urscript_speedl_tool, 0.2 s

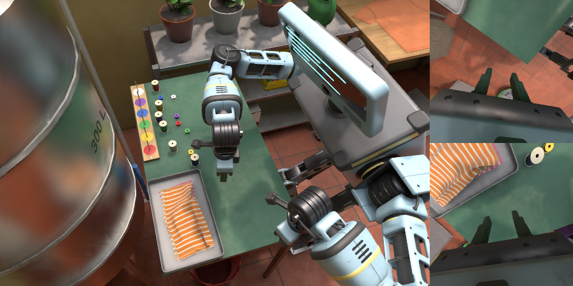R 29 856 474, -1 100 1, -2 -1 100, 46. L 207 819 251, 0 100 0, 80 0 60, 40. Base. Camera 983, 0 82 57, 100 0 0

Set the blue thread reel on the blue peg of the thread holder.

speedl(in_tool([0.000, 0.000, 0.000, 0.00, 0.00, 0.00]), a=5) # right
rq_move(149) # right
speedl(in_tool([-0.001, 0.002, 0.001, 0.00, 0.00, 0.00]), a=5) # left
rq_move(162) # left
set_base([0.006, -0.011, 0.00])
